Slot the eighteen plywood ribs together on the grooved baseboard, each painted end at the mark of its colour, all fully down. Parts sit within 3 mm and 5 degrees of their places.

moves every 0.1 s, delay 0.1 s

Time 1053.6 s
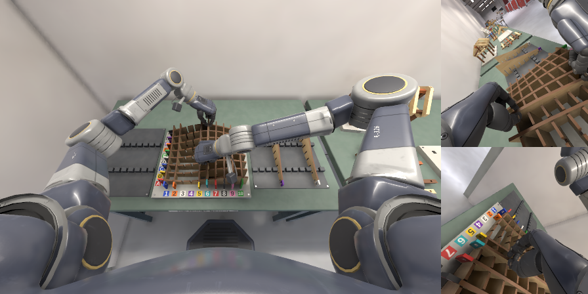C557 R485631321500597526400500500000t515539624i524554626m506555626r490540566l479539560e583550315 L485625367502600495400502501000t516462624i517447626m507455563r490457556l478458551e413579310 E500557

R500512499t500503499i500496499m500498499 L501510499
R500511499t501511496i498493497m499494497r500500498l500500498 L501511498
R501512499t501516494i498492497m499492497r500500497 L500511498500501500500
R501512499t501511496i499497498m500495498r500500497l501500497 L500510499
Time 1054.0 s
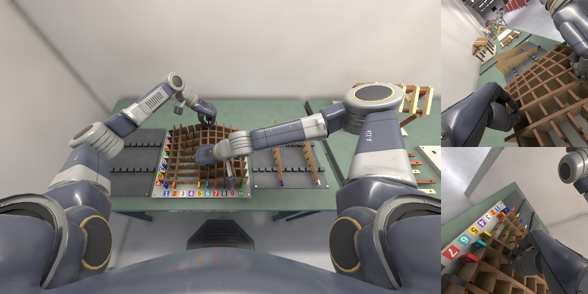C557 R485637321500597526400500500000t514541624i523548625m506549624r490540565l478539558e583557315 L485630367503600495400503501000t516462624i517447626m507455563r490457556l478458551e414582309 E500557

R501508499t501505499i500501500m500499501r500500497l501501497
R502505499t501508498i500499500m500500501r500500497 Lt503486495i502514494
R502502499t502516494i499496498m500497499r500500497l500500498e497494502 Lt501495498i501505498
R502499500t503519492m500495498l500500498e498492502 L501501498t500501500i500499500e500497502
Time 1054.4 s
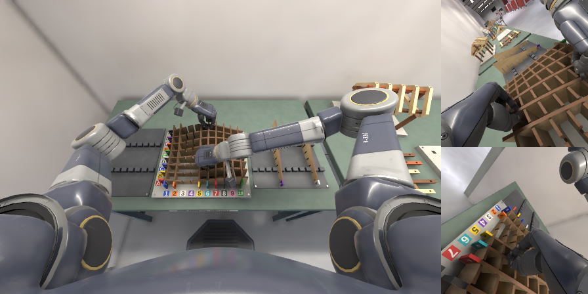C557 R485637321500596526400500500000t515541624i524549625m506548623r490540561l479540555e582557316 L485630367503600496400503501000t516462624i517446626m507455563r490457556l478458551e415582310 E500557

R502496500t502513495i499497498m500499499r500501500l501500500 L501500498t500502500i500498500e500496502
R501492500t500503499i500501500m500503501r500500503l500500502 L500498498t500503500i499496500
R501491498t499489501i500511500m500512501r500500504l500499504 L500497498t500503500i499496500
R500492498t499488501i500511500m500512501r500500504l500499504 Lt500503500
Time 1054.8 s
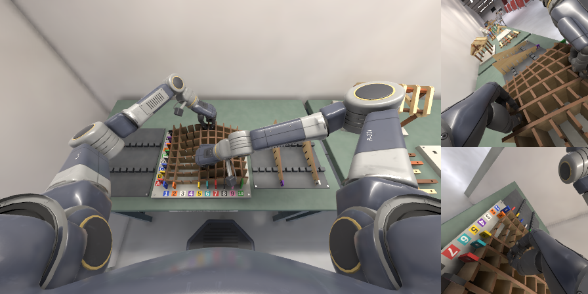C558 R485635321500597526400500500000t515543624i524551626m506551624r490540562l479540556e582555315 L485630366502600495400502501001t516465624i517444625m507455563r490457556l478458551e414581309 E500557

R500495498r500500502 Lt500501500i499496500m500500502r500501502l500501501
Rt500495500i500505500r500500502 Lm500501506r500502506l501502505
Rl500500501 Lm500501504r500501504l500502504
Lt499500500m500501507r500503504l501502504
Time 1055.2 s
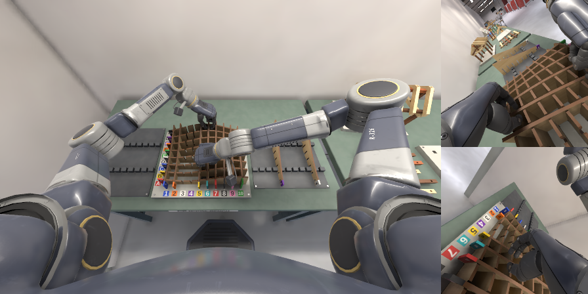C557 R485634321500597526400500500015t515532624i524562625m506562625r490540565l479539559e582553315 L485630366502600495400503501005t516467624i516439625m507456567r490459559l478460554e414581309 E500557

Lr500502504l501501504
Lm499500505l501501504
R501497499 L500497499t500502500i499499500l500500503
R502485499 L500485499m500500502r500500502
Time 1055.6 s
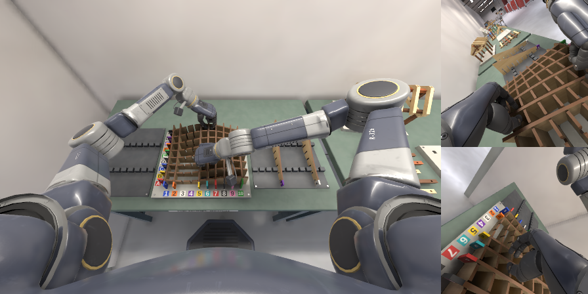C557 R485634321500597526400500500016t515532624i524563625m506562625r490540566l479539560e582553315 L485630366502600495400503501005t515467624i516439625m506456573r490461564l479461558e414581309 E500557

R506473500 L501471498i499498500r500499501
R523474503 L501462498i500499500m500500501r500499501
R541482506e529460477 L500458498t500501500i500499500r500499501e499479508
R552491508499500500500e533464470 L500456499e499476507
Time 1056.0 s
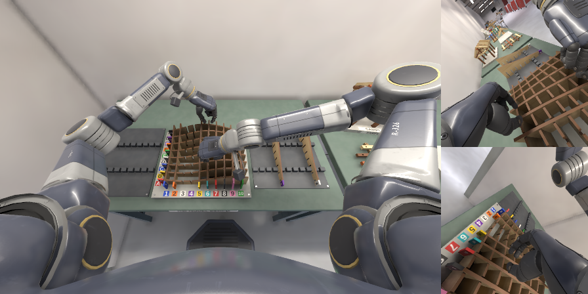C557 R492624322500597526400500500016t515532624i524563625m506562625r490540566l479539560e587544312 L485617366503600495400503501007t515469624i515437625m506456574r490460565l478461559e413577310 E500557

R554497509 L497457499i500499500e498477505
R555500510 L484467499
R554501510499500499500 L470479499499499501500
R553500508 L461490499
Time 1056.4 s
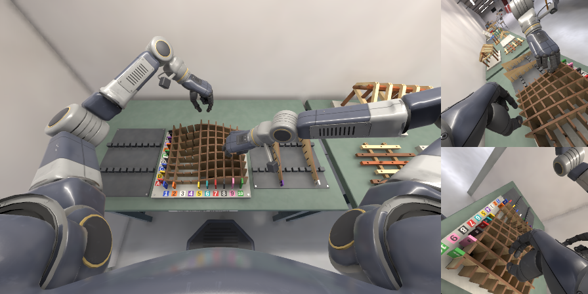C557 R516623327500597525400500501016t515532624i524563625m506562625r490540566l479539560e603535297 L480602367502600495400502501008t515470624i515437625m506456574r490460566l478461559e410568312 E500557

R553499508499499500500e534531454 L458497498t500501500
R553499509e526524457 L458500498500500501500e483499489
R553500510e518520462 L458500499i499499500e485496490
R554500510499500499500e513516468 L458499499500500501500e486497489
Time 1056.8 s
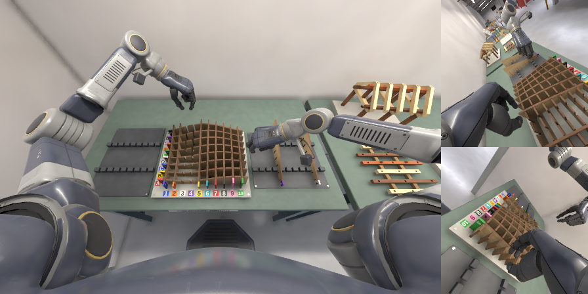C557 R539622331499597523400499500016t515532624i524563625m506562625r490540566l479539560e620546276 L462600366501600495400501500009t515470624i515437625m506456574r490460566l478461559e402567307 E500557

R554500509e509513473 L459500499e488498490
R554500509e506511478 L464500499500500501500i500499500
R554500509e504508483 L470500499
R554500510499500499500e502506490 L483499499
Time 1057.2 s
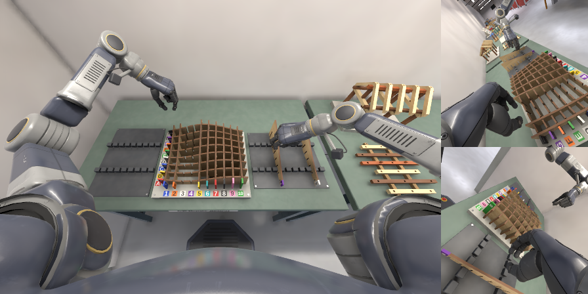C557 R563623335500597522400500500016t515532624i524563625m506562625r490540566l479539560e624553263 L445600366500600495400500500009t515470624i515436625m506456574r490460566l478461559e396566302 E500557

R554499510e501505495
R554499509499500500500e500505499 L500499499
R554500509e499506505
R553501509499500499500e498506510
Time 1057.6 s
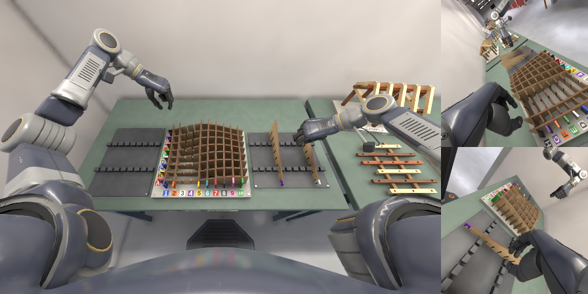C557 R586622340499598521400499500016t515532624i524563625m506562625r490540566l479539560e625556259 L442600366500600495400500500009t515470624i515436625m506456574r490460566l478461559e395566301 E500557

R550505509e497507513
R539520507e496513515
R526535505e495519516
R513538502e495520513
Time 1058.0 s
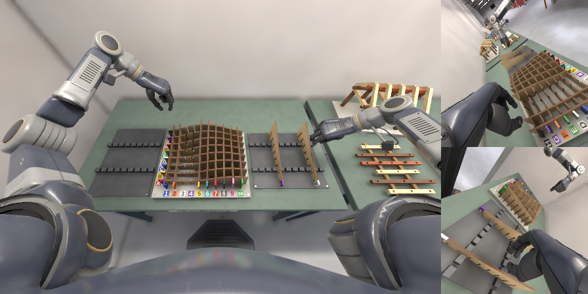C557 R606630344500598520400500500016t515532624i524563625m506562625r490540566l479539560e624560263 L442601366500600495400500500009t515470624i515436625m506456574r490460566l478461559e395566301 E500557

R504531499
R499517499500500499500
hold
hold
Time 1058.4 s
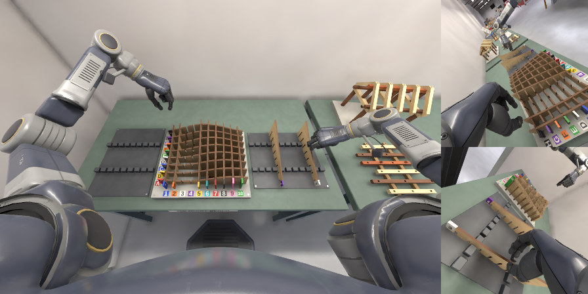C557 R608640344500598520400500500016t515532624i524563625m506562625r490540566l479539560e622567266 L442600366500600495400500500009t515470624i515436625m506456574r490460566l478461559e395566301 E500557

R499499498
hold
hold
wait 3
R498498499 L499500499
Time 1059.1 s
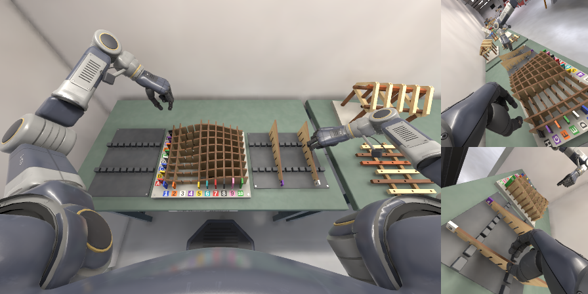C557 R608640344500598520400500500016t515532624i524563625m506562625r490540566l479539560e622567266 L442600366500600495400500500009t515470624i515436625m506456574r490460566l478461559e395566301 E500557

hold
hold
hold
R499508499
R499517500
